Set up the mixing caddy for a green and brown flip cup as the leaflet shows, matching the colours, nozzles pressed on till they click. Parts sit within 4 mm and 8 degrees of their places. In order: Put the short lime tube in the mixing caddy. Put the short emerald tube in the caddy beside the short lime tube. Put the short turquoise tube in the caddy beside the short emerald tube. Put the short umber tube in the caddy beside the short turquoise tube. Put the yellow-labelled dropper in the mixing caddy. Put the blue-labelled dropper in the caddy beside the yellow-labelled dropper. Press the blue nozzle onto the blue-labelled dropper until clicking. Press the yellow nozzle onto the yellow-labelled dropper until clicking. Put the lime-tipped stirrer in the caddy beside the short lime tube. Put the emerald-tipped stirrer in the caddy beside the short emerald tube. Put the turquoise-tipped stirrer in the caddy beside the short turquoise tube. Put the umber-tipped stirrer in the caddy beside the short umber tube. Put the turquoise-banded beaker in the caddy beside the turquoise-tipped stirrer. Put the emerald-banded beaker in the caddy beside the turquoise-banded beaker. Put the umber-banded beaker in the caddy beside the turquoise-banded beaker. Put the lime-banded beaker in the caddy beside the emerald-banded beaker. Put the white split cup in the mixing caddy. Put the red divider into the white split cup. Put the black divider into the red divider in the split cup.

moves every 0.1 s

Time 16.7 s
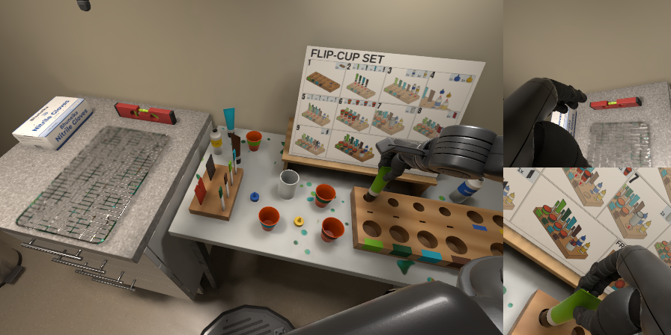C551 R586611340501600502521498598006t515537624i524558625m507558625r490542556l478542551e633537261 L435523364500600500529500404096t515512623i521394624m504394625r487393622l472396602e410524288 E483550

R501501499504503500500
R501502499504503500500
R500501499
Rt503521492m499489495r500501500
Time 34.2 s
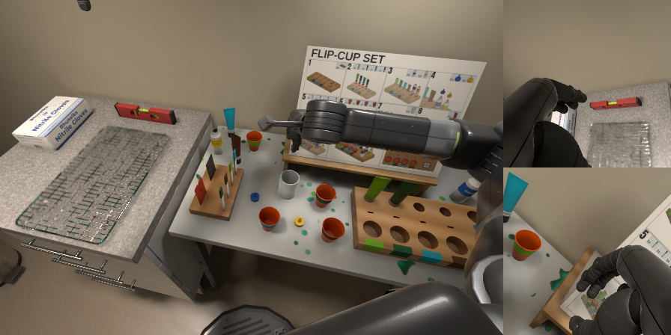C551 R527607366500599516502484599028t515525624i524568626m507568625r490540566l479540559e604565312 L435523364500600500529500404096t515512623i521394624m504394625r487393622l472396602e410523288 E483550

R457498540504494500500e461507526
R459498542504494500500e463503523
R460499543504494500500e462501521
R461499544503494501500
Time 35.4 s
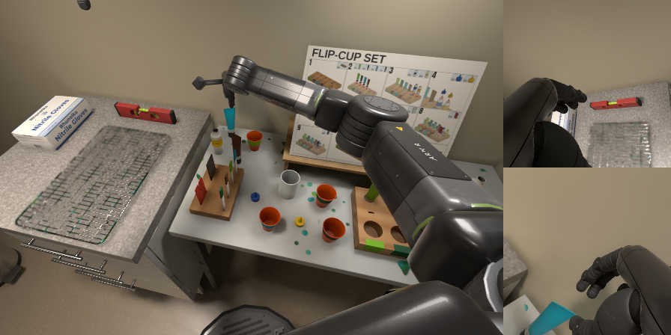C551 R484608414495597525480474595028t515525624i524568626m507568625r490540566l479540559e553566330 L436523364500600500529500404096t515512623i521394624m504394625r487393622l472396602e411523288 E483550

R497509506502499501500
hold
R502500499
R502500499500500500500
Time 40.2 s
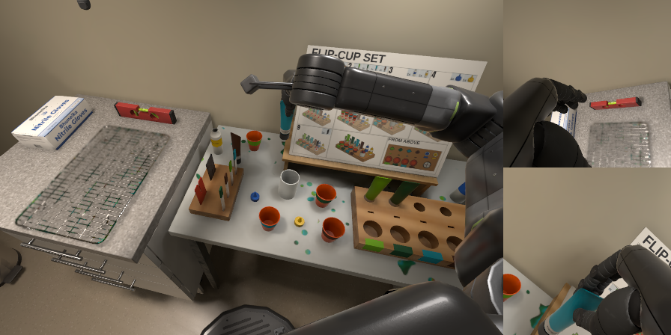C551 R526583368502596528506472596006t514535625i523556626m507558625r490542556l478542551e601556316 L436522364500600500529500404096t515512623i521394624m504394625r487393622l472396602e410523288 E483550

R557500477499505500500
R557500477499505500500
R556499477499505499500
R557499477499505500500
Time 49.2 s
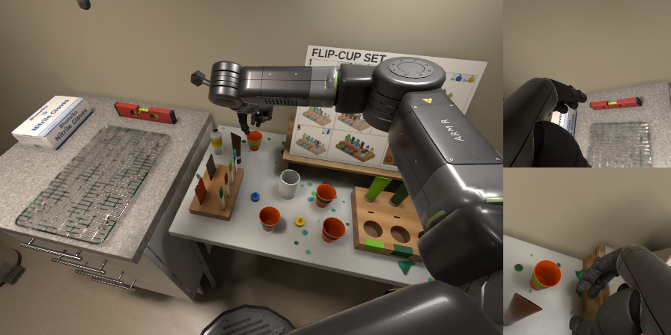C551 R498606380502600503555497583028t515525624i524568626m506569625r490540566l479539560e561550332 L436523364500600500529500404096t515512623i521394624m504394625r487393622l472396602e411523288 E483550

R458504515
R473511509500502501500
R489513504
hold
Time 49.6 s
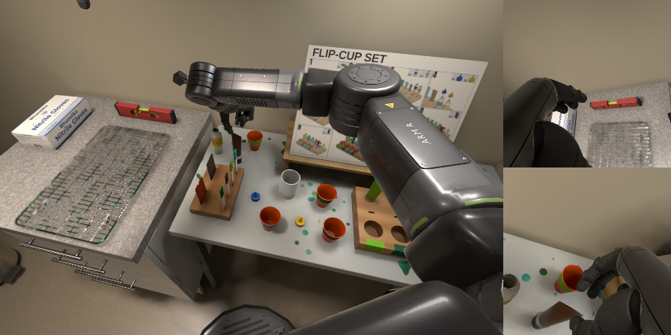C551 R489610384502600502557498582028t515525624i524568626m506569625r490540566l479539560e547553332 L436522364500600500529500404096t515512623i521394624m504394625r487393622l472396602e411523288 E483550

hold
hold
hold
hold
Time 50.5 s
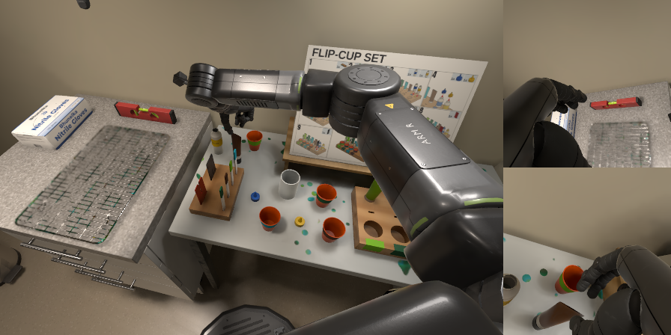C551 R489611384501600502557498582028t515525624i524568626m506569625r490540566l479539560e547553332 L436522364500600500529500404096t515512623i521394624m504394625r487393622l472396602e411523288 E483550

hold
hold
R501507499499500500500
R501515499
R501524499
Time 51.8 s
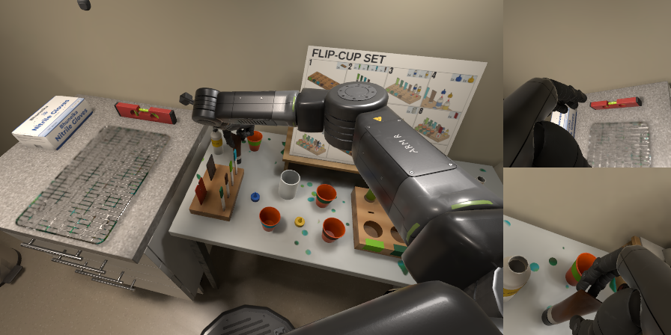C551 R489624384501600501557498582025t515526624i524566626m506567625r490540566l479539560e546560331 L436523364500600500529500404096t515512623i521394624m504394625r487393622l472396602e411523288 E483550

Ri500494500m500495500
Rt500504500i500494500m500495500
Rt500504500i500494500m500495500
Ri500494500m500495500
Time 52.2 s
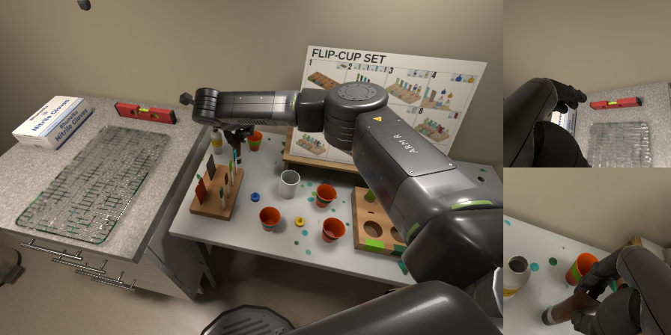C551 R489624384501600501557498582012t515532624i524558626m506560625r490540566l479539560e546560331 L436523364500600500529500404096t515512623i521394624m504394625r487393622l472396602e411523288 E483550

Rt500504500i500494500m500495500
Rt500502500i499499499m500495500
Rt500499500i499500499m500497500
Rt501509497i499494498m500497498r500500499l500500499
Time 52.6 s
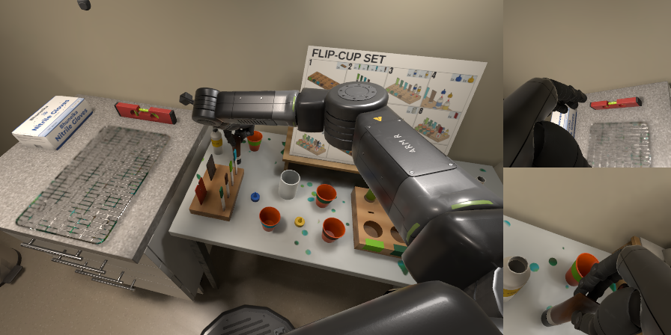C551 R489624384501600501557498582010t515531625i524557625m506556626r490540566l479539560e546560331 L436523364500600500529500404096t515512623i521394624m504394625r487393622l472396602e411523288 E483550

Rt502519494i498489497m500494496r500500497l500500497
Rt503524491i497487496m499491495l501500497
Ri497488495r500500497
Ri498487495m499490495r500500497l501501497
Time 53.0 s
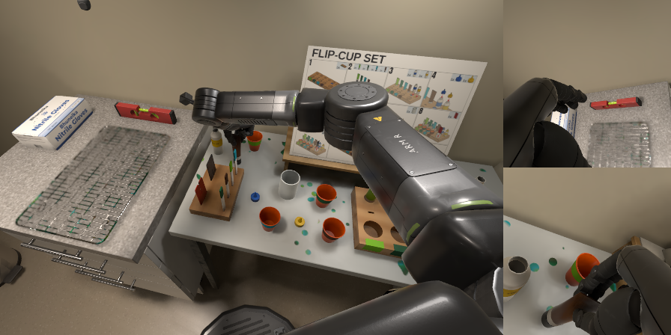C551 R489624384501600501557498582006t514534624i523555626m505556625r490540562l479539557e546560331 L436523364500600500529500404096t515512623i521394624m504394625r487393622l472396602e411523288 E483550

R501497499m500490495r500500497
R501489499500499500500r500500497l500500498
R501477499r500500497l500500498
R500461499500498500500
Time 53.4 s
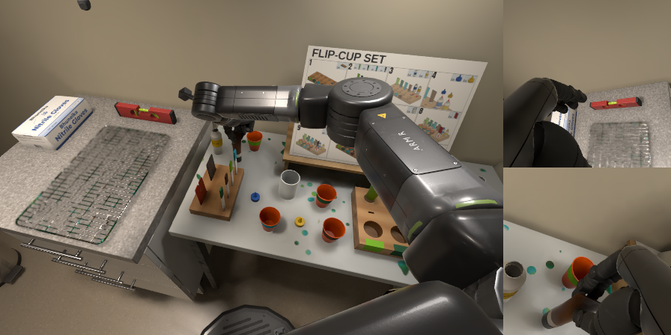C551 R489619384501600501557498582006t514534624i525554626m506556625r491540559l479540553e547558331 L436523364500600500529500404096t515512623i521394624m504394625r487393622l472396602e411523288 E483550

R500449499500498500500e507474502
R501441499500497500500r499501498l500501499e507469502
R503439498500497500500e508468501
R511442493500496500500e517470500
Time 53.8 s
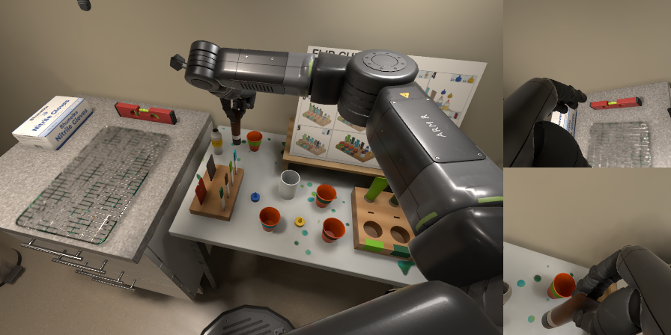C551 R490597384501600502553498585006t514534624i525554626m506556625r490541557l479541552e550548332 L436523364500600500529500404096t515512623i521394624m504394625r487393622l472396602e410523288 E483550

R522448488500497500500r500502499l500501499
R537461482500497500500
R547476477499497500500
R553489474499497500500
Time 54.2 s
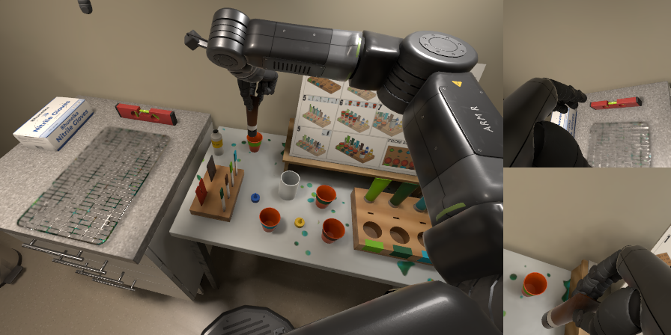C551 R504585377501600502549498587006t514534624i525554626m506556625r490542556l478542551e565541331 L436524364500600500529500404096t515512623i521394624m504394625r487393622l472396602e410524288 E483550

R555496472499497500500t504523491i496487494r500501499
R555500472499497500500e557500481
R554500472499497500500
R554499472500497499500
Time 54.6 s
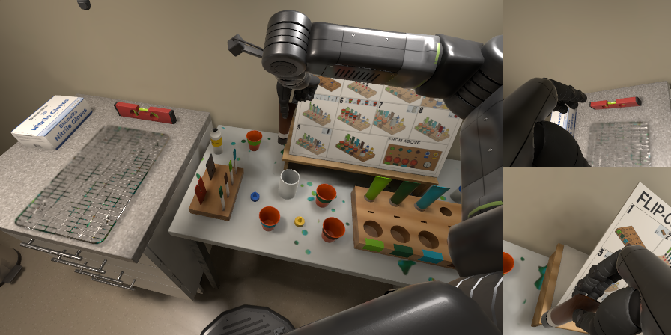C551 R525583366500600501546499589006t514534624i525554625m506556625r490543556l478542551e588540324 L436522364500600500529500404096t515512623i521394624m504394625r487393622l472396602e410523288 E483550

R554498472500497499500
R554499473499497500500
R554500473499497500500
R553499472499497500500
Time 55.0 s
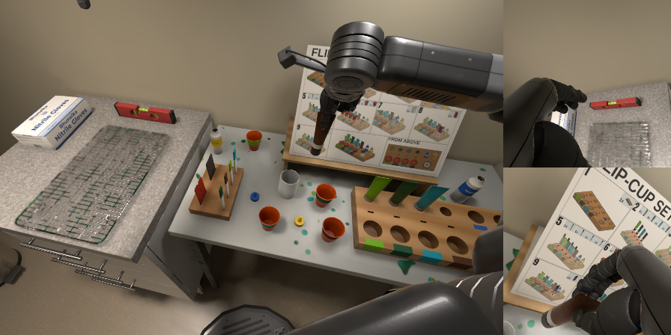C551 R547583356500600502542498591006t514534624i525554625m506556625r490543556l478542551e609542310 L436522364500600500529500404096t515512623i521394624m504394625r487393622l472396602e410523288 E483550

R554499472500497499500
R553498472500497500500
R554499472500497500500t505523491i496486494
R554499472499497500500
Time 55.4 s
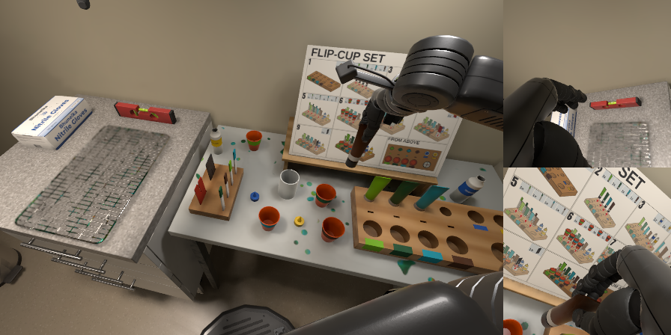C551 R568583345500600502538498593006t515534624i525554625m506556625r490543556l478542551e625546287 L435522364500600500529500404096t515512623i521394624m504394625r487393622l472396602e410523288 E483550

R554499472499497499500
R554498472500497499500
R554498473500497500500e512515424 Le500500500
R554498475500497500500e506517426
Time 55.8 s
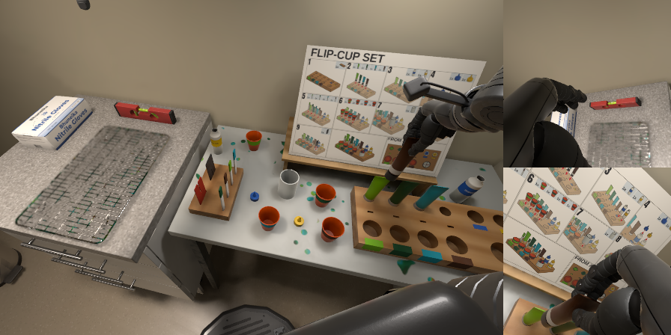C551 R589583335500600501534499594006t515534624i526554625m506556625r490543556l478542551e633550258 L435523364500600500529500404096t515512623i521394624m504394625r487393622l472396602e410523288 E483550

R555499477500497500500e499517432
R556499482500497500500e495514442
R557499487500497500500e493512452
R554499492500497500500e493508467
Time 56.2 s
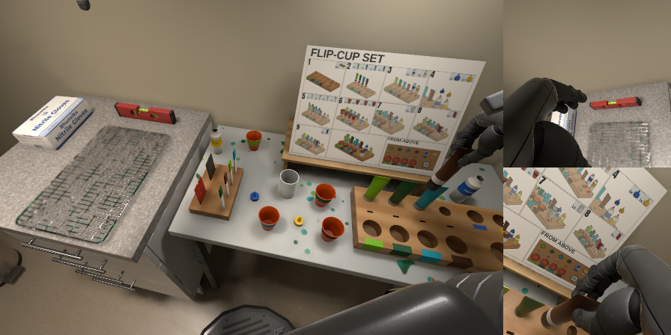C551 R611584329500600501530499595006t515534624i526554625m506556625r490543556l478542551e632556236 L435523364500600500529500404096t515512623i521394624m504394625r487393622l472396602e410524289 E483550

R549500497500497499500e495505479
R546504500e496505488
R544510501500498499500t506523492i494485494m499491496
R539525501500497499500
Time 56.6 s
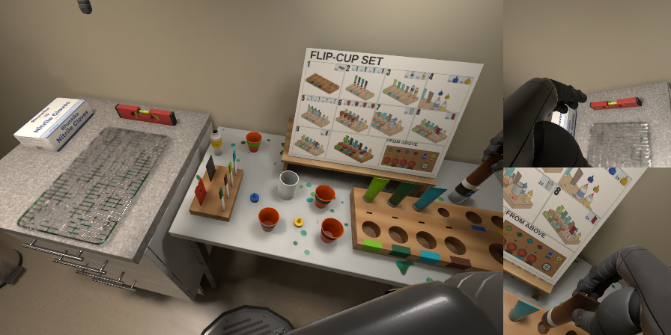C550 R629588329500600501527499596006t515534624i523555626m506556625r490543556l478542551e630559229 L435524364500600500529500404096t515512623i521394624m504394625r487393622l472396602e409524289 E483550

R531540501500497499500
R519550500500497500500e497510493
R507550500501497500500e497511495
R500542500t503523491i499484493m500494497e497512496
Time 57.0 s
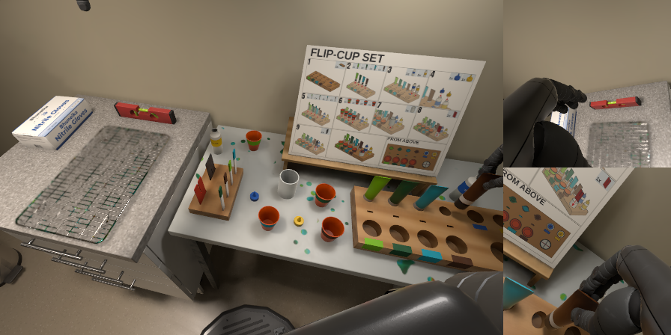C551 R636605329500600501522499597006t517534625i522556626m505555625r490543556l478542551e629561227 L435523364500600500529500404096t515512623i521394624m504394625r487393622l472396602e409524289 E483550

R498527500
R498514500
hold
R499499500
R499499500500499500500
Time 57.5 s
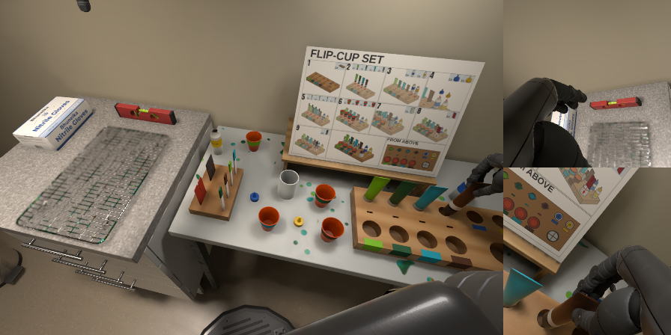C551 R636611329500600502522498597006t515534624i524554626m506556625r490543556l478542551e628563226 L435523364500600500529500404096t515512623i521394624m504394625r487393622l472396602e409524289 E483550

hold
hold
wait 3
R498498500
R498498501
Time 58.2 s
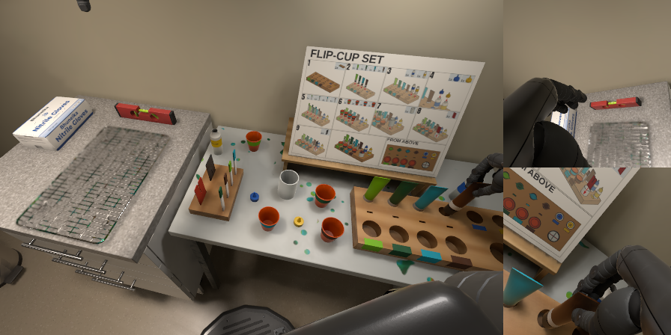C551 R636611329500600502521498598006t515534624i524554626m506556625r490543556l478542551e628563226 L435523364500600500529500404096t515512623i521394624m504394625r487393622l472396602e409524289 E483550

hold
Rt503523491i496484493
hold
hold
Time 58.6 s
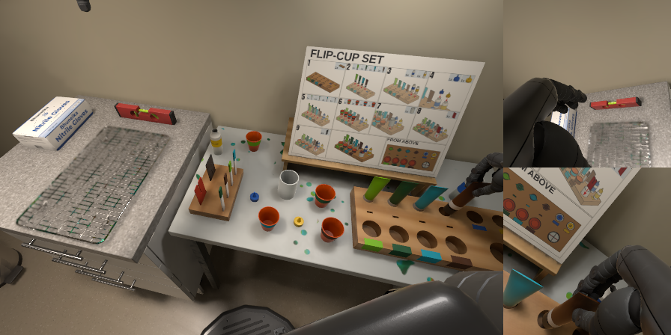C551 R636611329500600502521498598006t515534624i524554626m506556625r490543556l478542551e628563226 L435523364500600500529500404096t515512623i521394624m504394625r487393622l472396602e409524289 E483550

R499499500501504501500
R499500500501506503500
R499501500501505503500
R499501500
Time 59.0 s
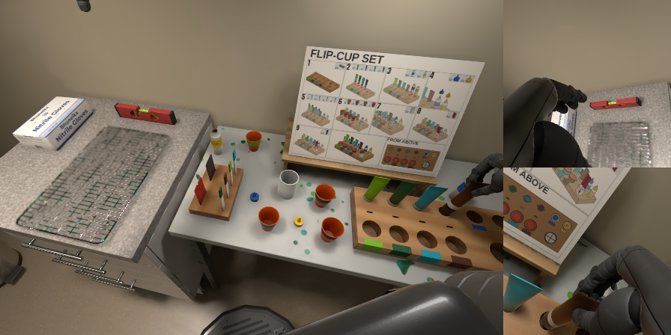C551 R636612329497600503527498596006t515534624i524554626m506556625r490543556l478542551e628563226 L435523364500600500529500404096t515512623i521394624m504394625r487393622l472396602e409524289 E483550

R499501500500501500500
hold
hold
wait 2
R499500500
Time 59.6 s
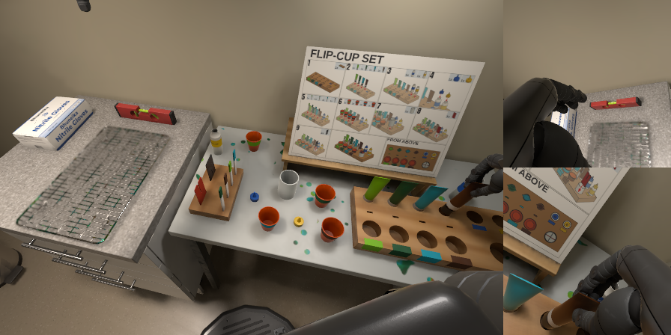C551 R636612329497600503528498596006t515534624i524554626m506556625r490543556l478542551e628563226 L435523364500600500529500404096t515512623i521394624m504394625r487393622l472396602e409524289 E483550

R499501500
R499503500
R499504500
R499506500
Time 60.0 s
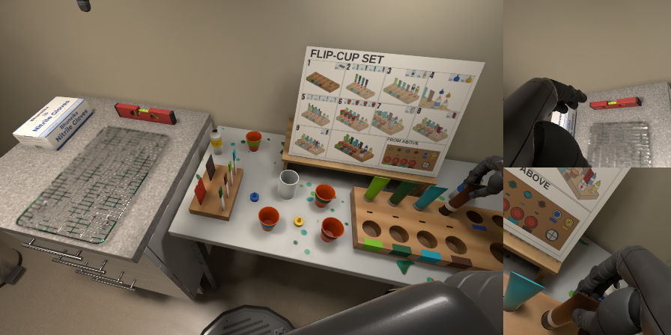C551 R636614329497600503528498596006t515534624i524554626m506556625r490543556l478542551e628563226 L435523364500600500529500404096t515512623i521394624m504394625r487393622l472396602e409524289 E483550

R499509500
R499511500
R499512500
R498511500e499506500
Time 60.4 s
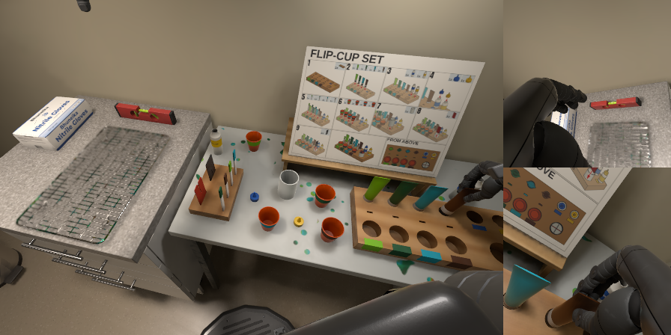C551 R636619329497600503528498596006t515534624i524554626m506556625r490543556l478542551e628564227 L435523364500600500529500404096t515512623i521394624m504394625r487393622l472396602e409524289 E483550

R499509500
R499506500
R499503499i496483492m500493497
hold
